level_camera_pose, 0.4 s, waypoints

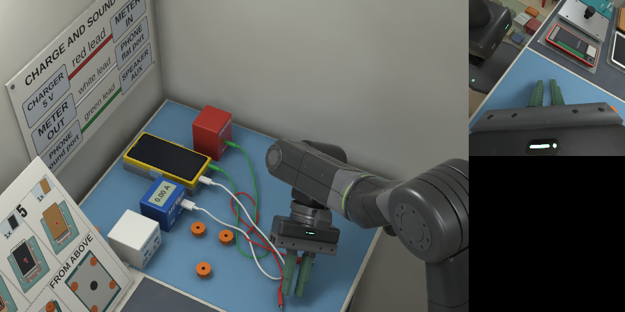R 103 1055 628, -20 72 -67, -95 -30 -4, 14. Camera 1089, 0 75 66, 100 0 0
R526764407480572433405470496014

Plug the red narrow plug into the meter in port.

R524766407481572433405471495014
